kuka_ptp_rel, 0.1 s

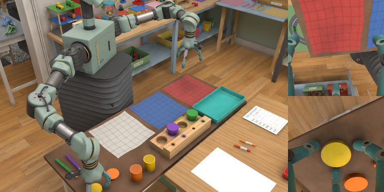R joints 92 80 -109 72 -111 88 42, 390 -650 16, 0 0 -100, -23 97 0, 73, tips 0 -45 146, 39 23 147, -38 22 146. L joints 105 42 -95 93 -117 116 -77, 517 231 204, 0 0 -100, 0 -100 0, 142, tips 0 82 147, 71 -41 147, -71 -41 147. Torso joints 261. Base. Camera 869 -1228 1009, -32 74 -59, 92 39 -1

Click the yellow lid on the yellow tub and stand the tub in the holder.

R: PTP_REL {A1 -0.03, A2 -0.03, A3 -0.01, A4 -0.07, A5 0.05, A6 -0.02, A7 -0.04}
R: GRIP(73.6)
